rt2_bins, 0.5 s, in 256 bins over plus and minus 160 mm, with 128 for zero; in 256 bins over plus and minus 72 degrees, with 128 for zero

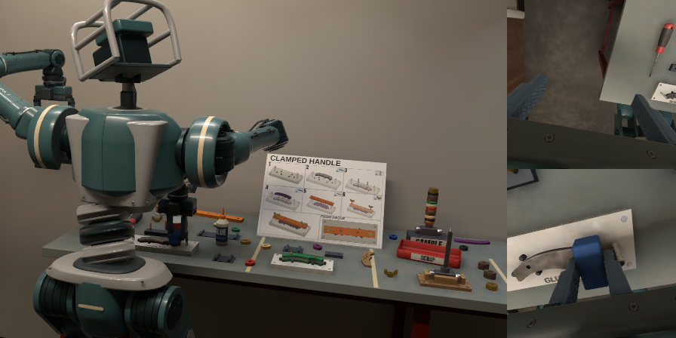R 255 -51 851, 1 2 -100, 3 -100 -2, 31. L 367 430 1156, 0 0 -100, 0 -100 0, 110. Base. Camera -1151 -572 1388, 96 20 -21, 21 -98 5

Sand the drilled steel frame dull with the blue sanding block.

0 129 145 128 127 128 128 193 128 128 128 128 128 128 0 128 128 128
